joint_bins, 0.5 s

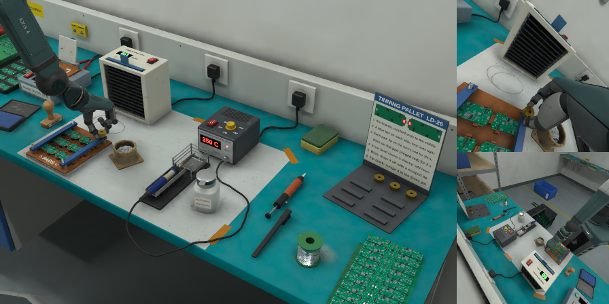R joints -21 28 135 -21 0, 468 173 48, 0 0 -100, 94 35 0, 9, tips 10 29 125, 19 62 125, 7 45 74. Torso joints 574. Base. Camera 365 -1133 917, 27 76 -60, 94 -34 0

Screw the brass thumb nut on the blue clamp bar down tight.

128 128 128 128 128 48 126 117 130 126 140 130 128 128 128 128 128 128 128
